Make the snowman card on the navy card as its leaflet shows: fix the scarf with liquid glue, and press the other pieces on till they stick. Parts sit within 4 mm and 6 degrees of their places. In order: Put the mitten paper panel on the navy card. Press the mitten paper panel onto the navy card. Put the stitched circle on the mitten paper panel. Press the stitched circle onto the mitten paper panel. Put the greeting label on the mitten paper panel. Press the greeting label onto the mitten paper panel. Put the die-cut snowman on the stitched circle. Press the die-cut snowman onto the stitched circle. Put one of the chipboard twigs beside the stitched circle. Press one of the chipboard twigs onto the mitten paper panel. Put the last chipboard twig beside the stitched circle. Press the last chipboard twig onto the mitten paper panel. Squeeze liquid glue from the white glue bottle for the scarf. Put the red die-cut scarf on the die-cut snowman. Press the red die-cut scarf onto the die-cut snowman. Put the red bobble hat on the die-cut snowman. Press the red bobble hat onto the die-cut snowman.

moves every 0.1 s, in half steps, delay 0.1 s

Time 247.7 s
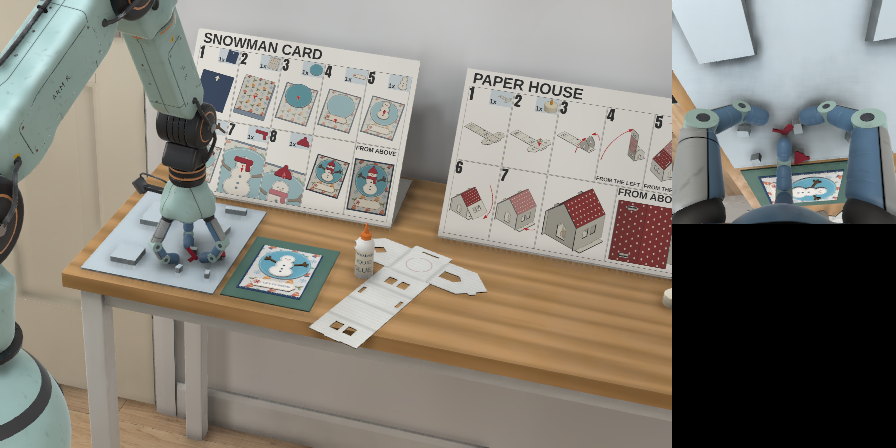C530 R455748649500600501580500560038t500473633i523513632m477514632e437612604

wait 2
R496502502
R494502500
R492502501
R492502501t500499501
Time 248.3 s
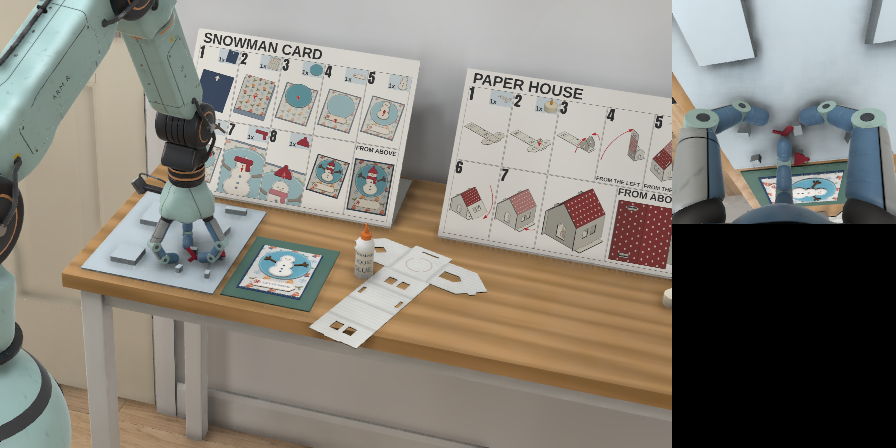C530 R455748649500600501580500560037t500474632i523513632m477514632e436612604

R492502501
R490502502
R489502505m499499501
R485502506t500498501
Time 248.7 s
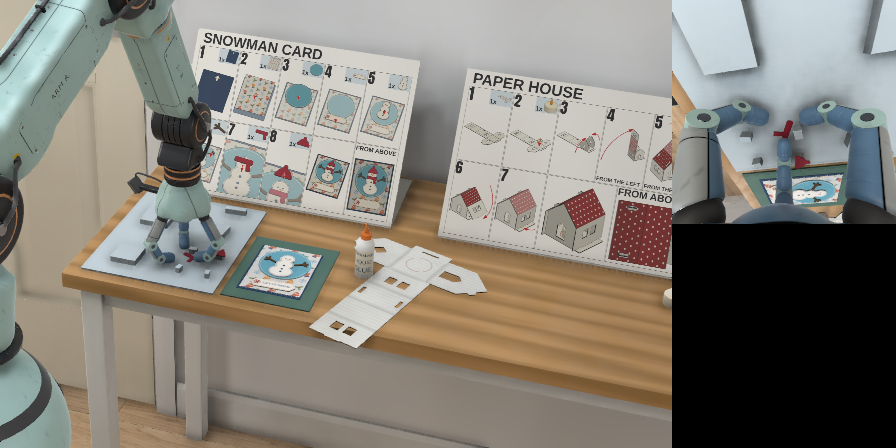C530 R453748649500600501580500560037t500474632i523513632m477514632e435612604

R483504507
R483504505
R483504505
R485504506m500501501
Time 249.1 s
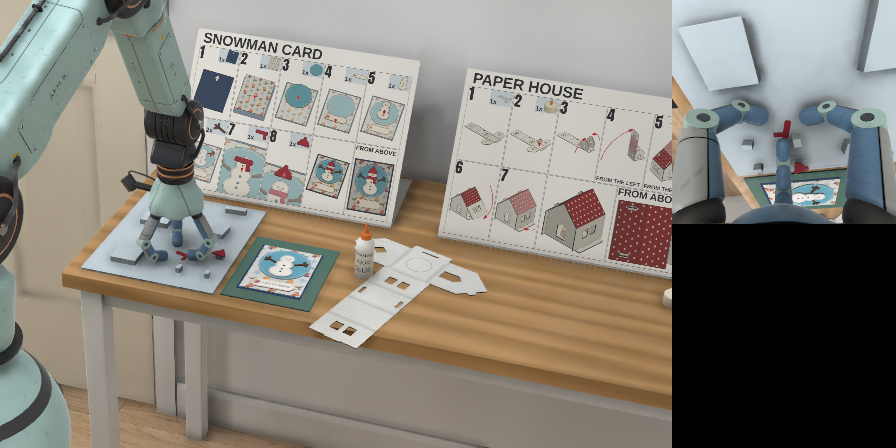C530 R450748651500600501580500560038t500473633i523513632m476513632e434612605

R491504504
R496502502
R500498500
R502492499
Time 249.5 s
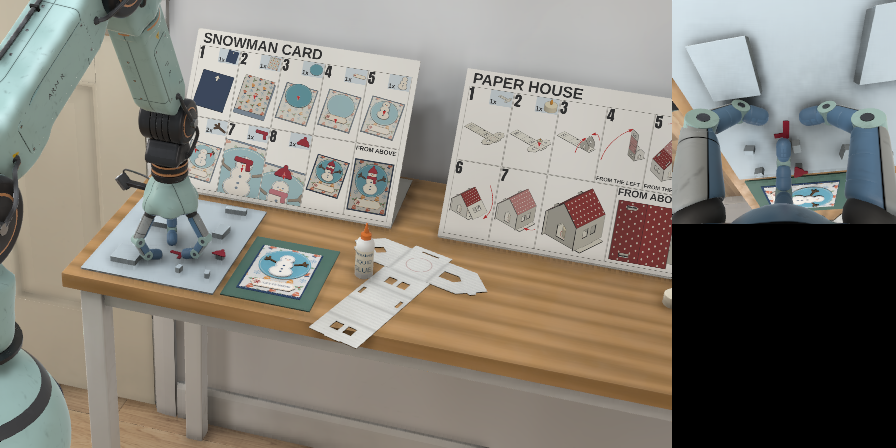C530 R448748652500600500580500560038t500473633i523513632m476513633e433612606

R504484498
R506478498t500501499
R509480496m501500499
R510482494
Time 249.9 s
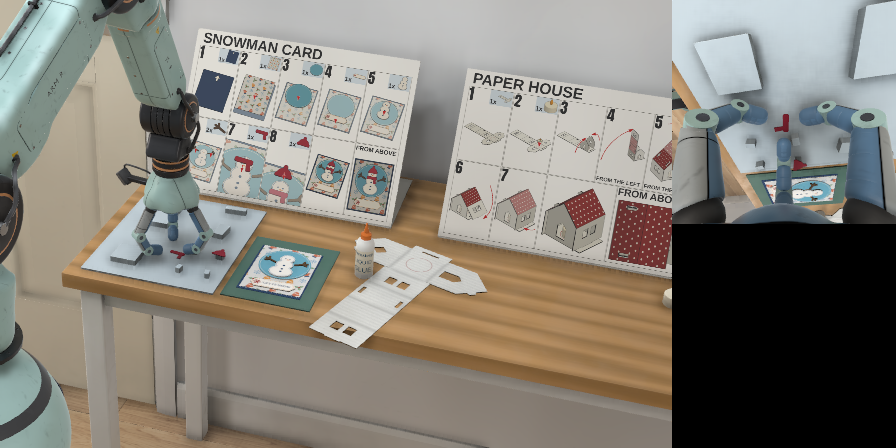C530 R448745651500600501580500560039t500472633i523513632m476514633e433610604

R510486494
R509492496
R504496498
hold
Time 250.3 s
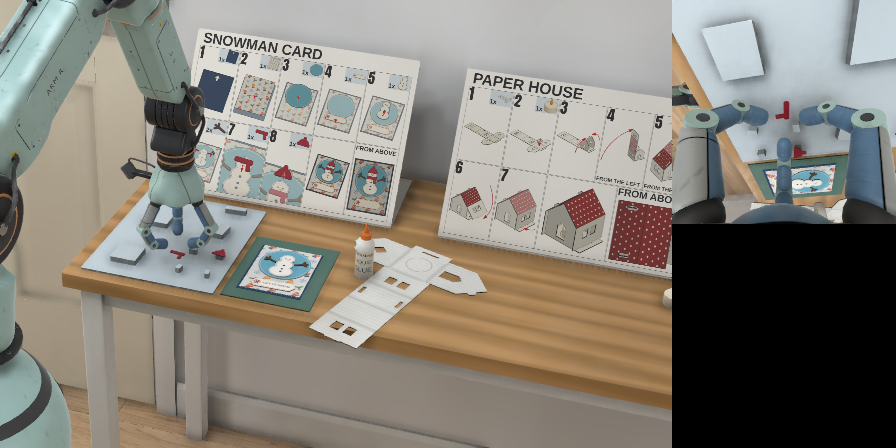C530 R451742650500600501580500560038t500473632i523513632m477514632e433608602

hold
hold
hold
R504490498
R510478498
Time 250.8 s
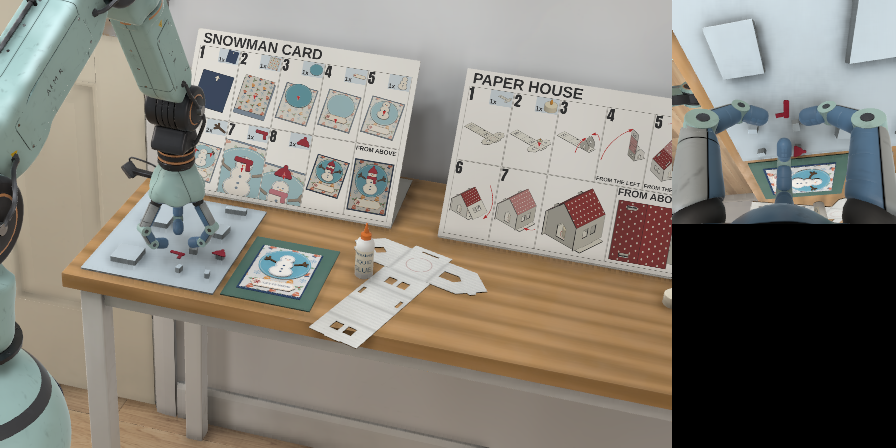C530 R451741650500600501580500560038t500473632i523513632m477514632e433608602

R516464496
R519454494
R517456495
R514466497
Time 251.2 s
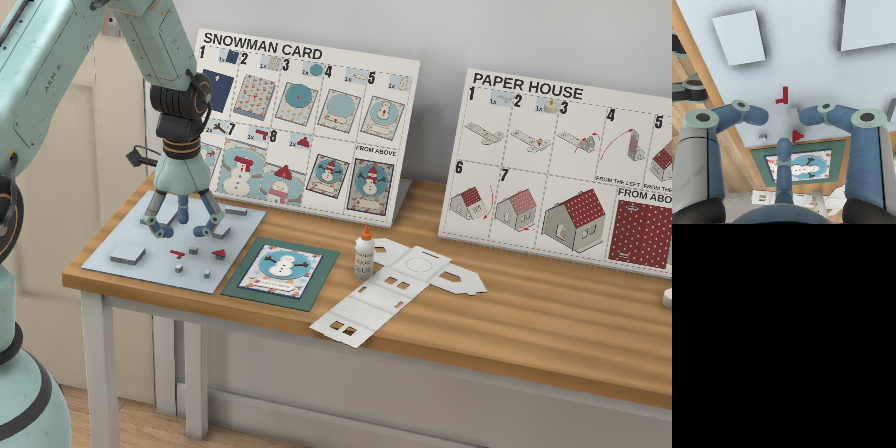C530 R454734649500600501580500560038t500473632i523513632m477514632e433603598

R508482499
hold
hold
hold
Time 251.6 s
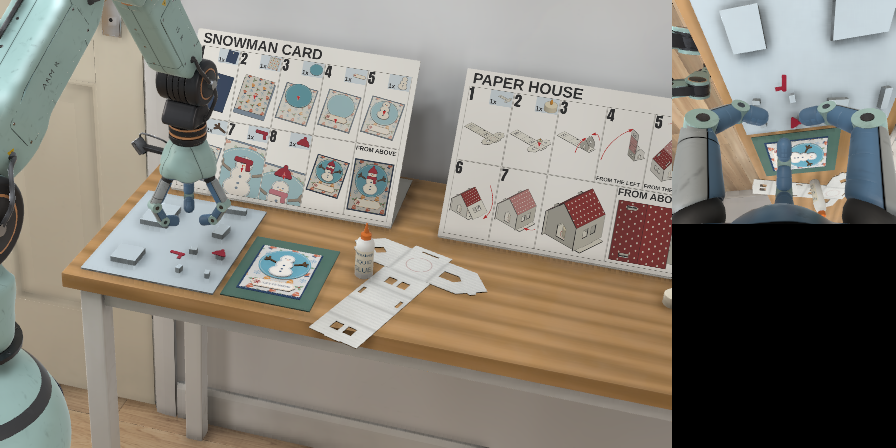C530 R456729649500600501580500560038t500473632i523513632m477514632e433601596

Rt500498502i502501502m498501502
Rt500487510i512507510m488507510
Rt500470515i529517516m471517516
Rt500458512i539523512m461522512
Rt500461504i535520504m465520504
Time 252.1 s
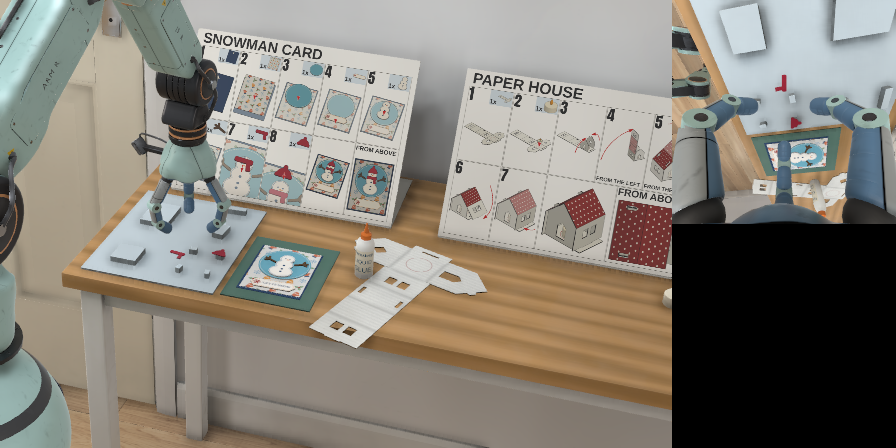C530 R456730649500600501580500560081t500452646i542524646m458525646e433601596

Rt500474499i522513498m478512498
hold
Ri503502499
hold
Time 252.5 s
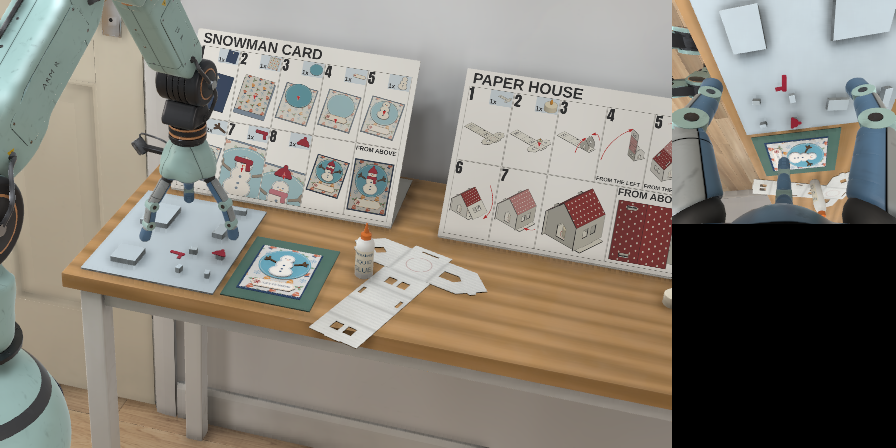C530 R455730649500600501580500560142t500419647i571541647m430540647e433601596

hold
R502500499t500501500i499499500m501499500
R512500497500502500500t500513500i489494500m511494500
R523500493
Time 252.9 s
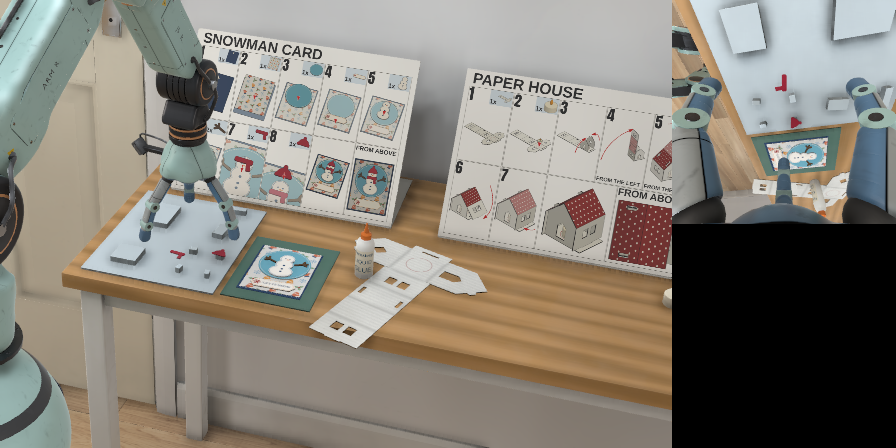C530 R456730649500600501580500560142t500419647i570540647m430540647e433601596

R532500489505492496500t500511500i490494500m510495500
R540500486511478491500t500506500i491494500m510494500
R541500485515458485500t500505500i490494500m510494500
R541500483518444482500t500505500i490494500m510494500
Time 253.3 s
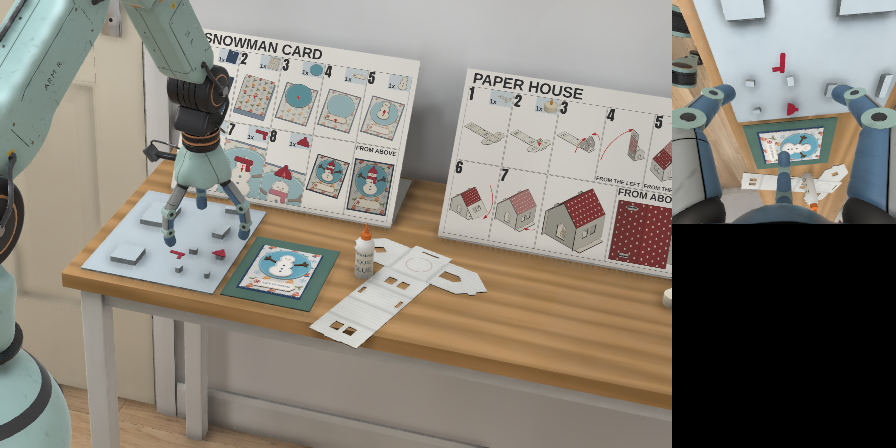C530 R464730646504600506573493568114t500434647i556532647m445532647e436600594

R541500483519438477500t500506500i490495500m510494500
R541500485517440473500t500507500i490494500m510494500
R541500485510440472500t500508500i490494500m510494500
R541500485505440470500t500509500i490494500m510494500
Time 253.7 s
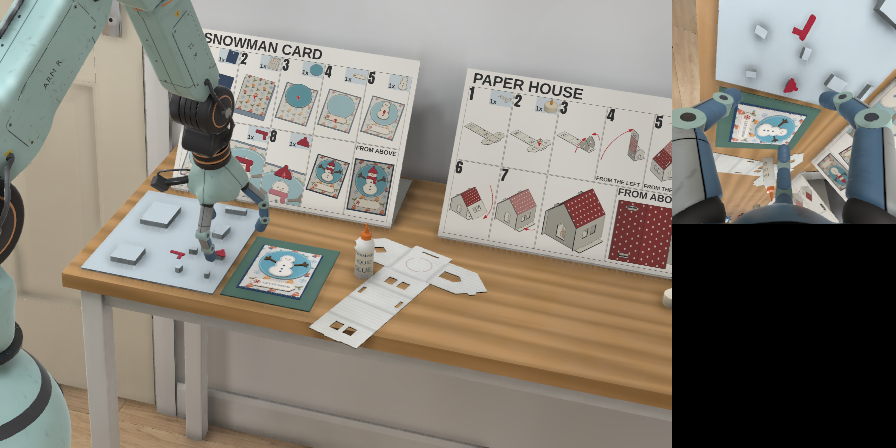C530 R473730643515596523531473591090t500441647i544525647m457525647e438596589

R541500485509442464500t500509500i490494500m510494500
R543500482516444459500t500509500i495498500m505498500
R544500482511444454500t500511500i495497500m505498500
R544502482504448453500t500512500m503498500
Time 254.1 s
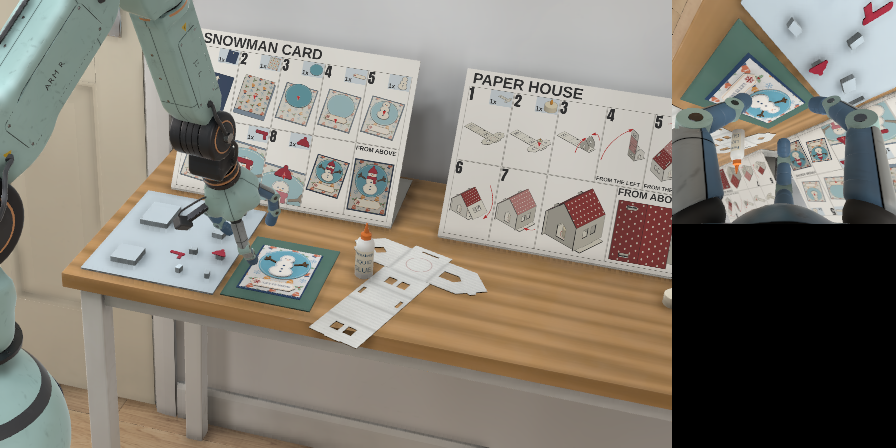C530 R482729640527588540480465591068t500453647i534520647m466520647e441596586

R541502485500450452500t500501499i497498499m503498499
R541502485496452450500t500503499i492496498m507495498
R541502485496456448500t500503499i497499499m502499499
R540502486495456446500t500508499i495497499m505497499
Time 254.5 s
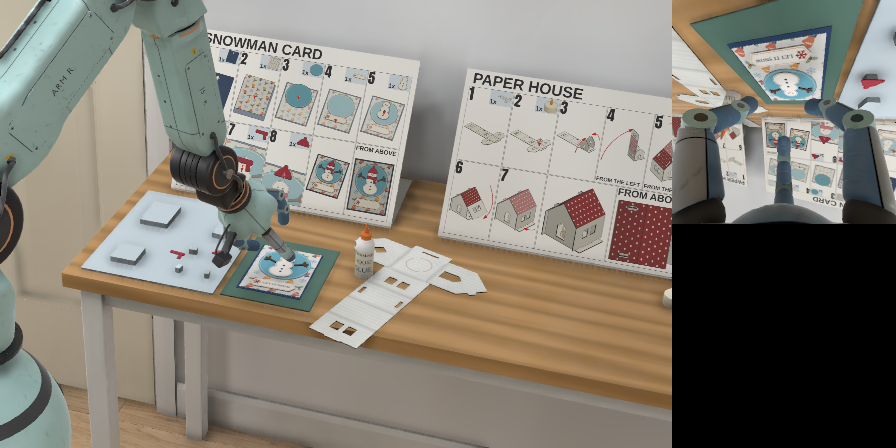C530 R492729637540575552437482575055t500459646i529517646m471516646e447599585

R540504486492458443500
R541504483488462440500t500501501i503502501m497502501
R541502485487466438500
R541502485487468436500
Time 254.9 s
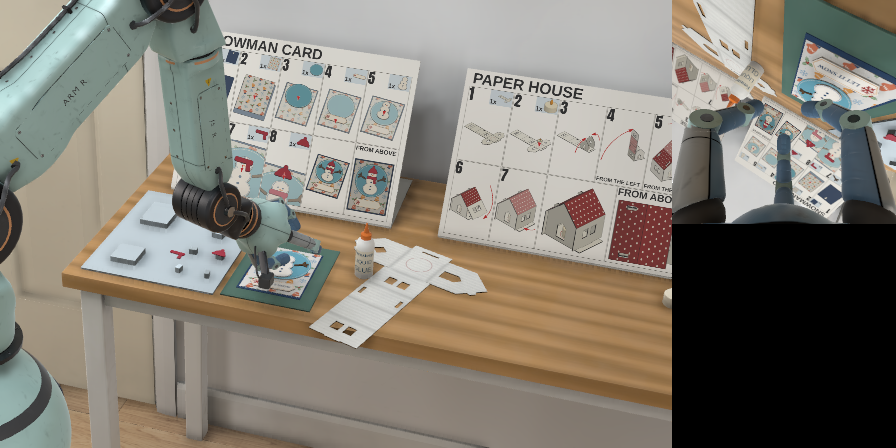C530 R501729634552560561417520552050t500465646i528516646m472516646e454605586

R540504488484470435500
R543504489483474433500i501500500
R544506491483476431500
R543508493483480431500
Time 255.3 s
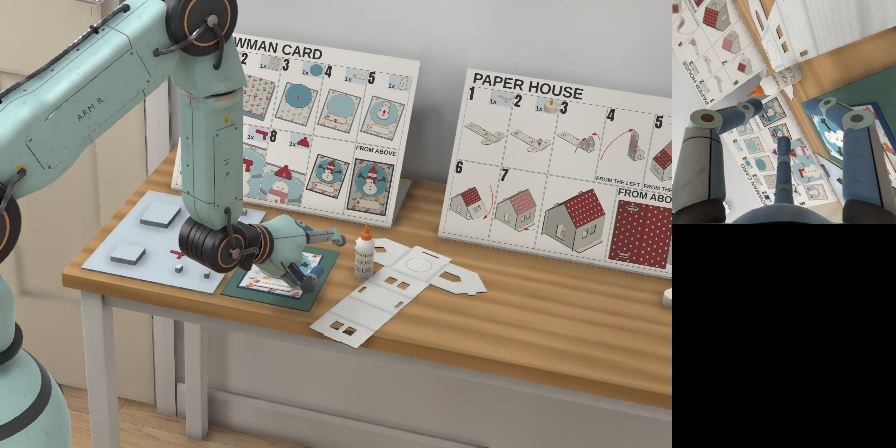C530 R511729631563539567429565528055t500464647i531518647m469518646e463616587

R538512502488486440500
R534514510493492451500
R524512512495496467500
R512506508499498483500
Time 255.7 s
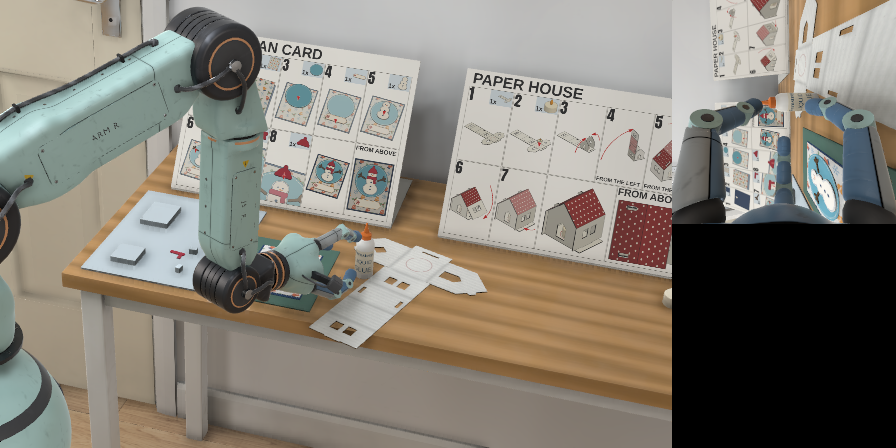C530 R519731632568519571459590515056t500464647i531518647m469518646e471631588

R503502503501498493500
hold
hold
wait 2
R508506510
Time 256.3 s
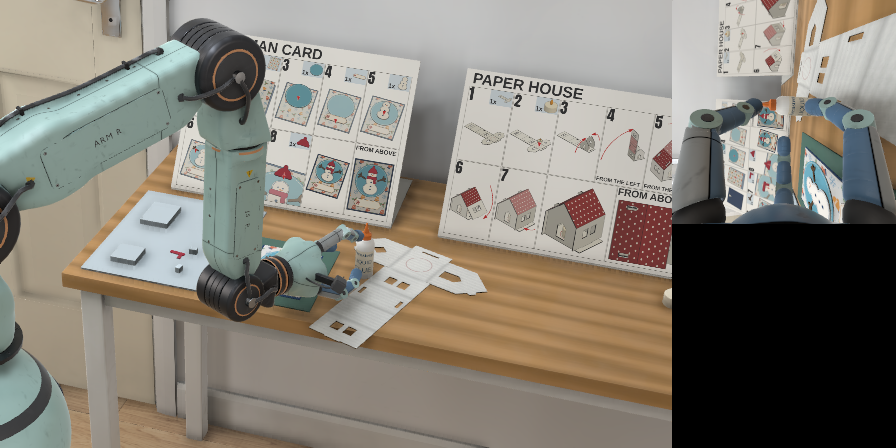C530 R520732633568516572464592514056t500464647i531518647m469518646e472635589

R517510519
R520510522
R520508522
R520506522
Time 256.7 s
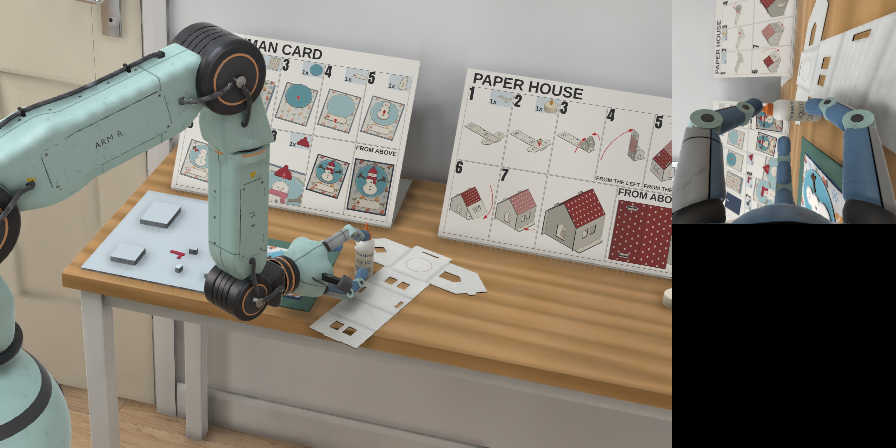C530 R523733636568515572464592514056t500464647i531518647m469518646e472637590

R518506523
R513504516
R511502511
hold
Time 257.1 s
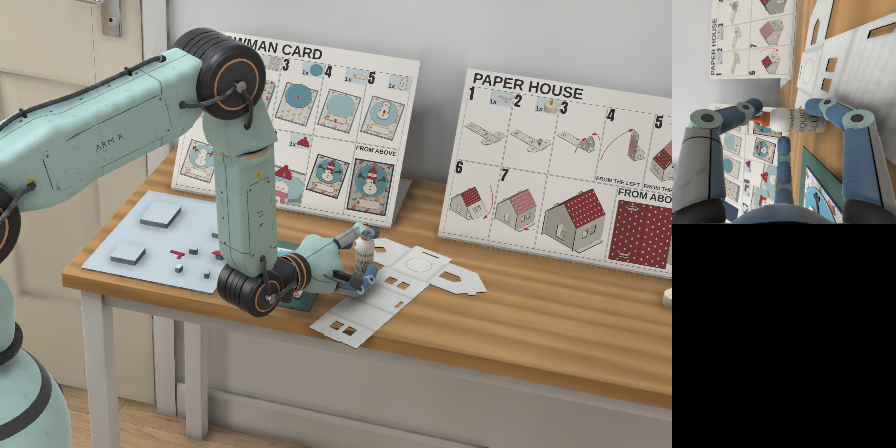C530 R527735640568515572464592514056t500464647i531518647m469518646e472639590

R503500501
Rt500507500i495497500m505497500
R500500500t500513500i490494500m510494500
Rt500513500i490494500m510494500
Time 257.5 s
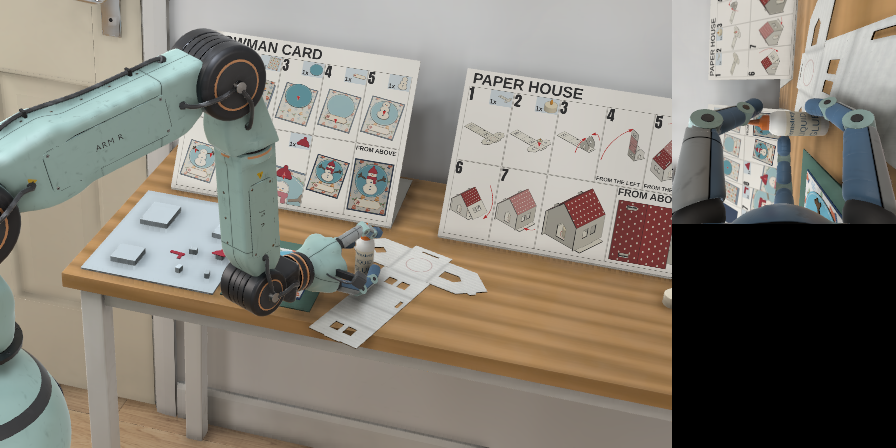C530 R528735641568516572464592514054t500465647i530517647m470517646e472639590

Rt500512500i490494500m510494500
Rt500506500i495498500m499500500
Rt500502499i498499499m503498499
Rt500504497i495498497m508495496
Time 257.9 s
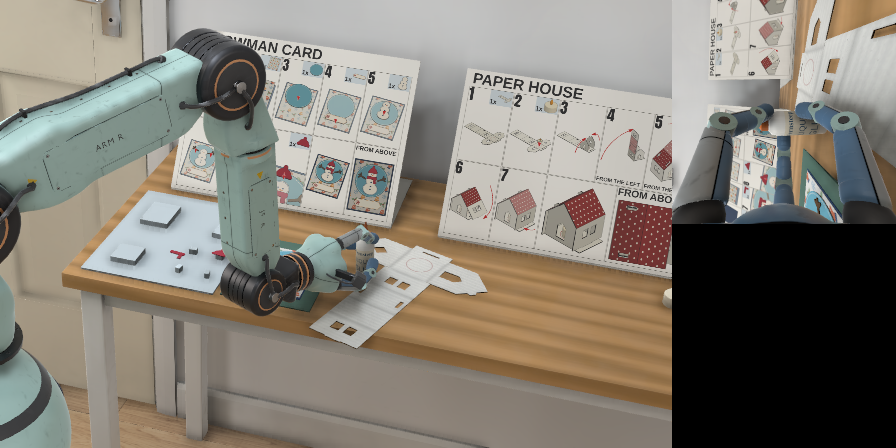C530 R528735641568516572464592514033t500478648i521511647m476514648e472639591

Rm510495496
Rt500505498i494498498m510494496
Ri495499499m509495498
hold
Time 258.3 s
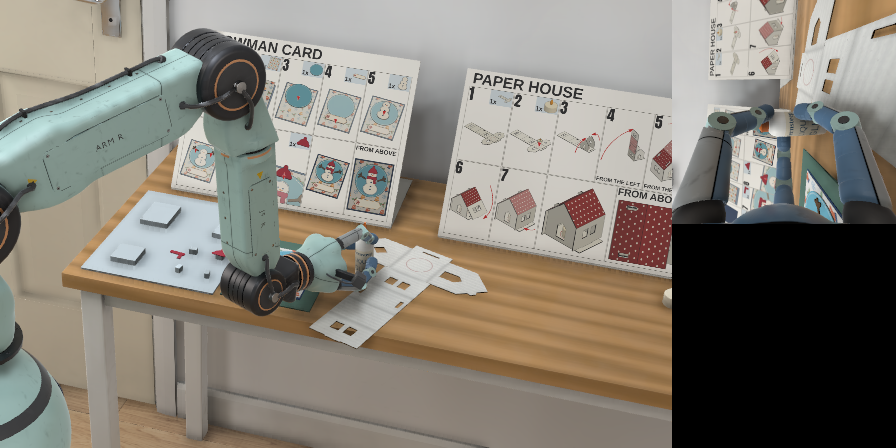C530 R528735641568516572464592514031t500479646i520510646m476513647e472639591

Rm509495497
hold
R500498500
R500488500
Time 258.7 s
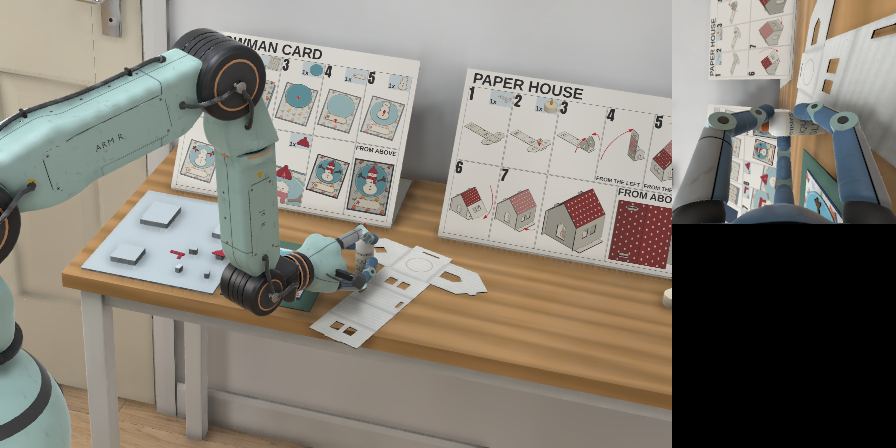C530 R528735641568516572464592514031t500479646i520510646m476513647e472639590

R500474500501500502500
R498466501513504516500
R494464502529506533500i494500499m508494497
R489466505546510554500
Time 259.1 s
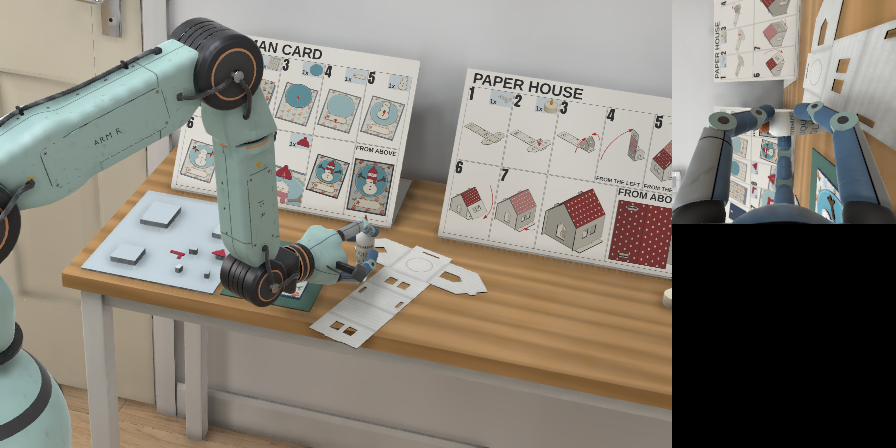C530 R528730641568516571459589519031t500479646i520510646m477514647e471634590

R484468504561514570500
R478474505566516577500
R472480505564516577500
R468486507564516577500
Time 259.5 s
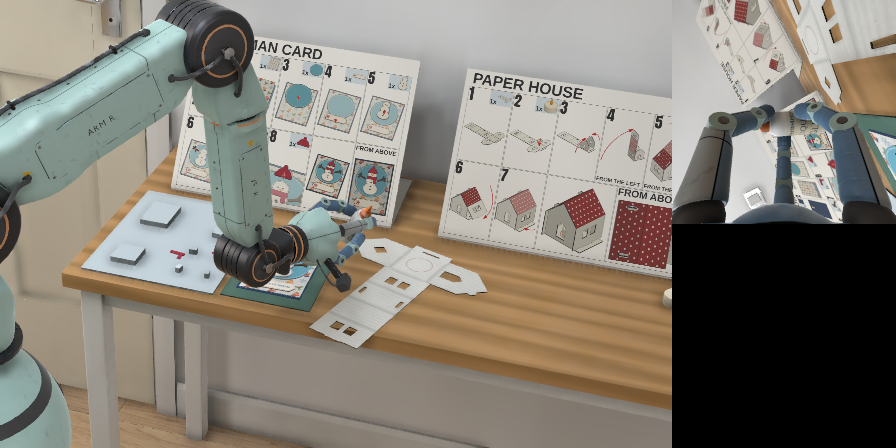C530 R524723642567518572429545555031t500479646i520510647m477514648e468626589

R465492510567516578500
R465496510564518577500
R464498508565518579500i494501498m508493496
R464500508565518579500
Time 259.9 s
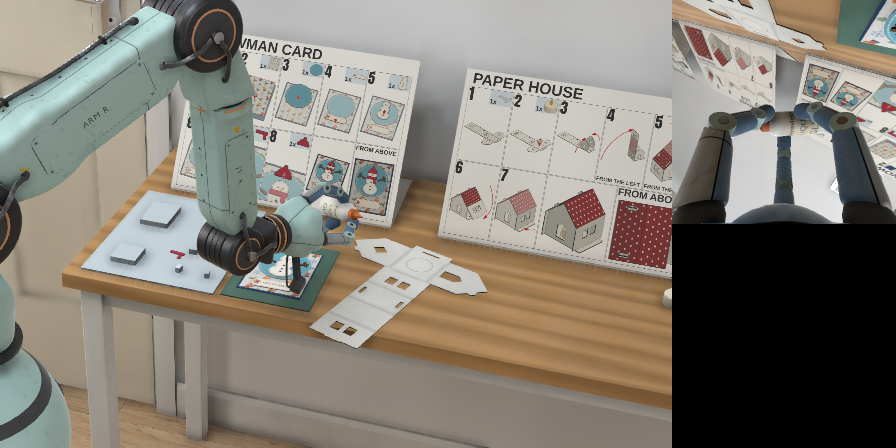C530 R517721644565520573433470568031t500479646i520510647m476514648e464623591

R464502508565520579500
R464504508563520580500
R466508507564520582500
R469514509563520578500
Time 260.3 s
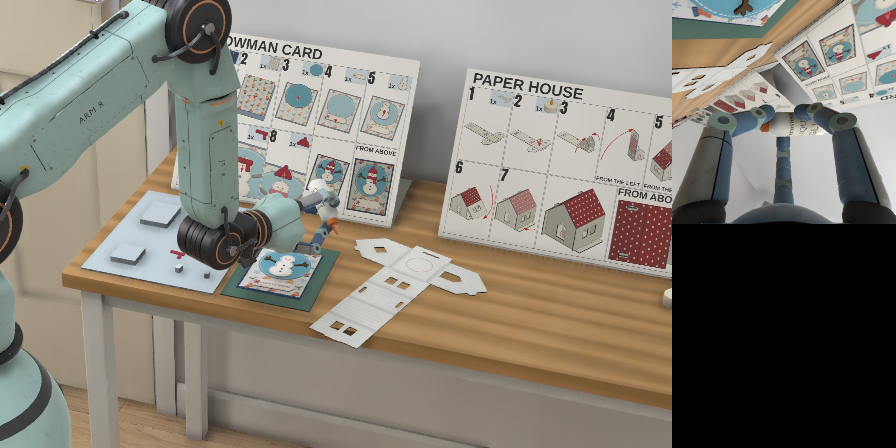C530 R509722646564522574480413544031t500479646i519511647m476513647e460621594

R473522507561522581500
R480528504561522579500
R486532503560522577500i496500498m510495496
R493534503550518564500
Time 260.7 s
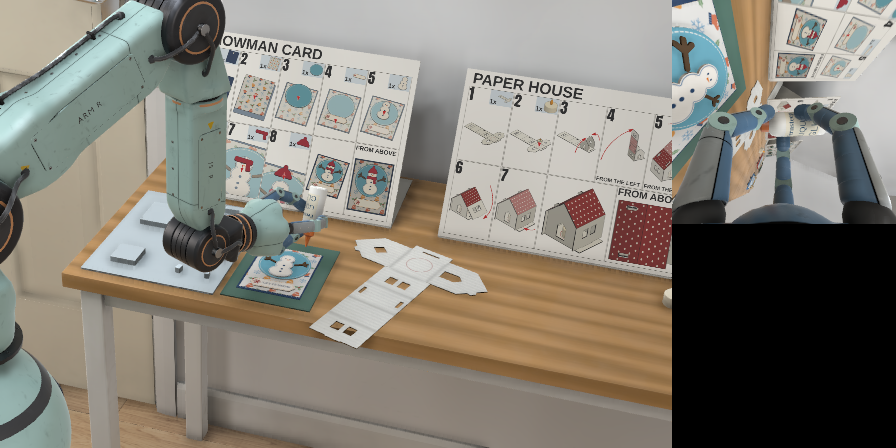C530 R503726647563524574540409496031t500479646i518511646m475513647e458624597

R498532501537514547500
R500526500524508531500
R500514500511504517500
hold
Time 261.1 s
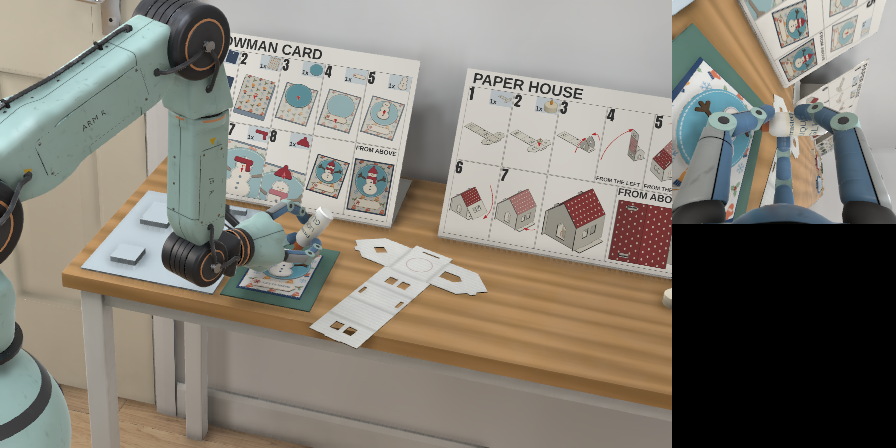C530 R502733648561525575568435466031t500479646i519511646m476513647e460630599

hold
R500500500500500500500
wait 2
R499504498
R497508499
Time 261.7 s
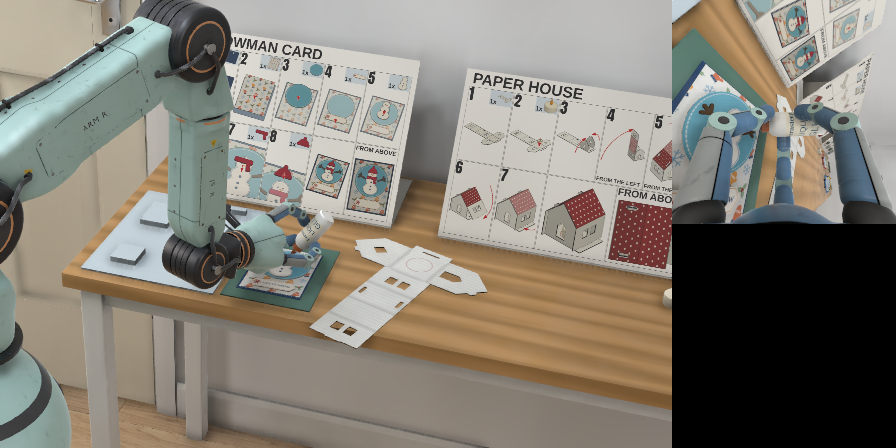C530 R502734648561526575570438465031t500479646i519511646m476513647e460630599

R497510499
R497510499
R500508500
R500506500
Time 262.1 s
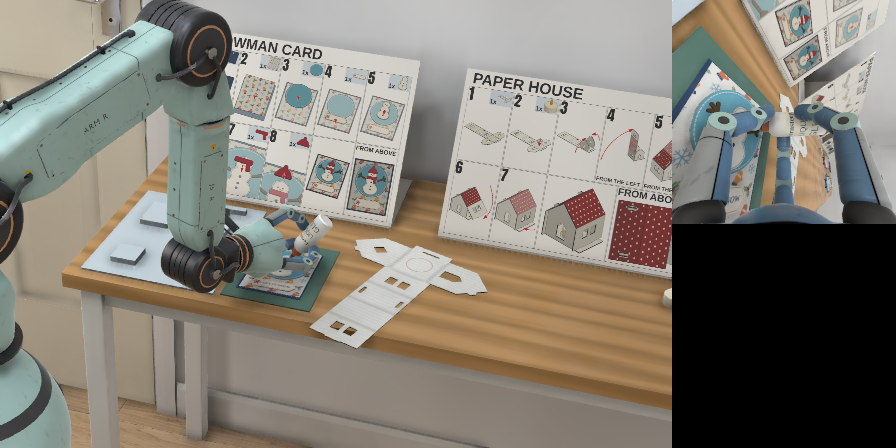C530 R501736647561526575570438465031t500479646i519511646m476513647e460632600

hold
hold
hold
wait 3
R500496500
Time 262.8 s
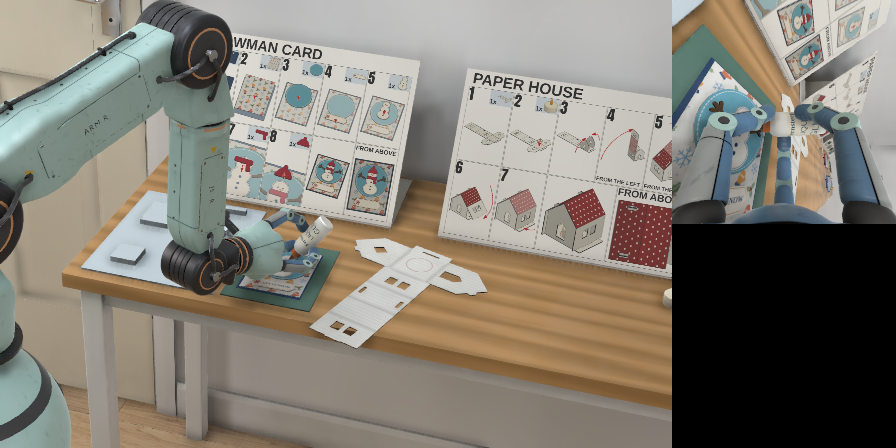C530 R501736647561526575570438465031t500480646i519511646m476514647e460633600

R500490500
R500482500
R500478500
R500486500
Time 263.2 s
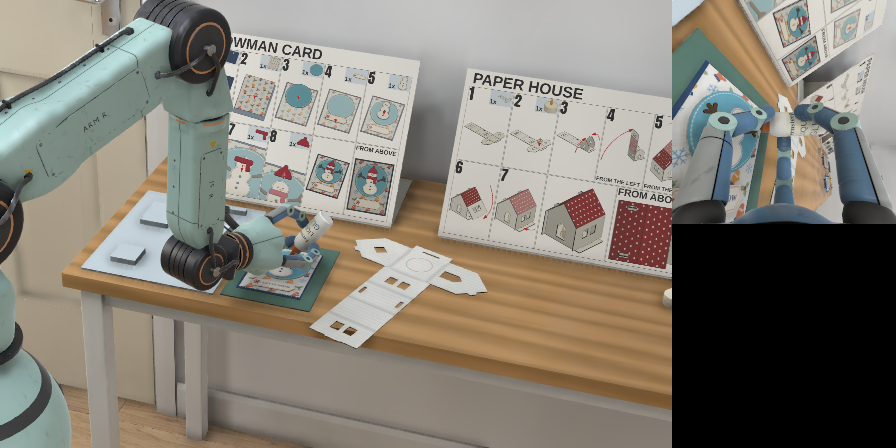C530 R501734647561526575570438465031t500479646i519511646m476514647e460631599

R500496500
hold
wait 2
R500484500489496483500
R502470499474490463500
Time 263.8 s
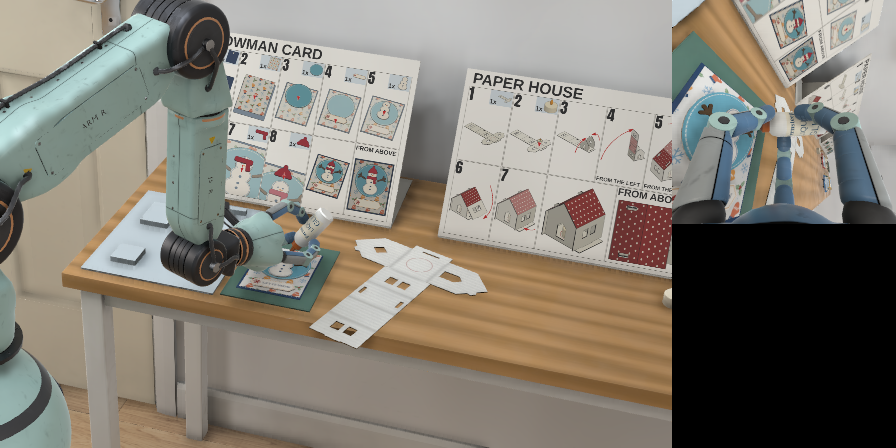C530 R501732647561526575570438465031t500479646i519511646m476514647e459629599

R504466498457484442500
R510468498444480428500
R516472498440478423500
R522478495439478421500
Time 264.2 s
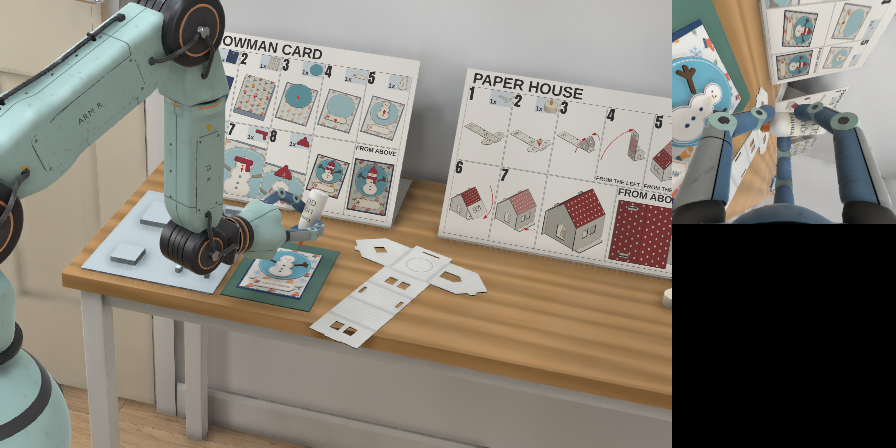C530 R503725647563524574540408496031t500479646i519511646m476514647e458623597

R527482493439478421500
R531488491437478420500
R534494493435480421500
R534498493437482422500
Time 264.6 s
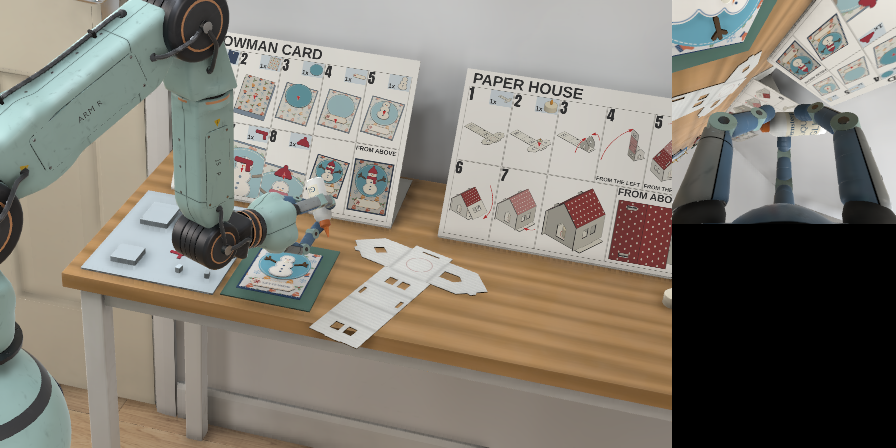C530 R508721645564522574480412543031t500479646i519511646m476514647e460621594

R533500491437480422500
R533500491435480421500
R532500493436482423500
R534502493435484421500
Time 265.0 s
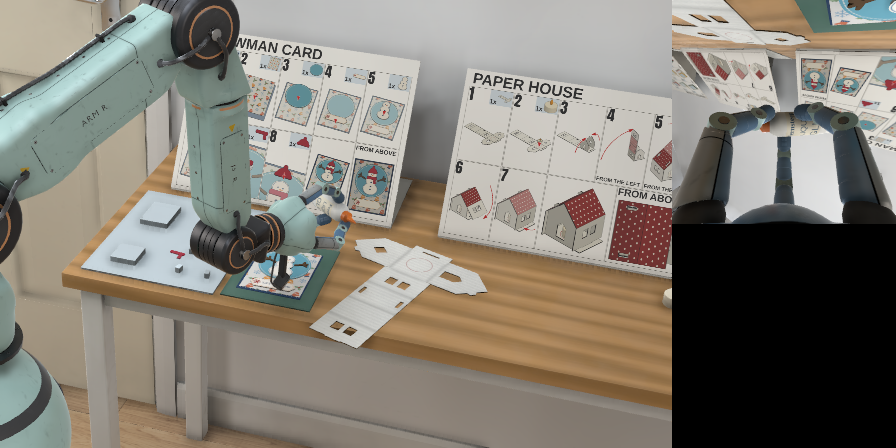C530 R516721644565520573434468568031t500479646i519511646m476514647e463622591

R531506491436484423500
R531510491435484421500
R529516492433484422500
R526522494434486423500
